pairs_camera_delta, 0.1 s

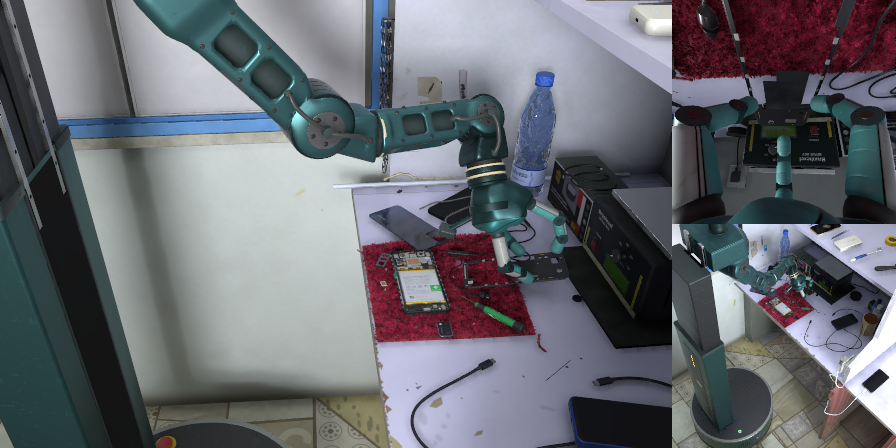R 320 53 967, 60 70 38, 48 -70 54, 64, tips 0 -42 149, 38 22 151, -30 17 149. Camera 628, -2 -84 -54

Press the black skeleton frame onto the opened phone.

position x=-15 y=-4 z=+1 rotation rx=-0.3 ry=-7.0 rz=-3.6 grip=-15 thumb thumb_x=+0 thumb_y=+7 thumb_z=-1 index index_x=-8 index_y=-5 index_z=-1 middle middle_x=+0 middle_y=+0 middle_z=+1
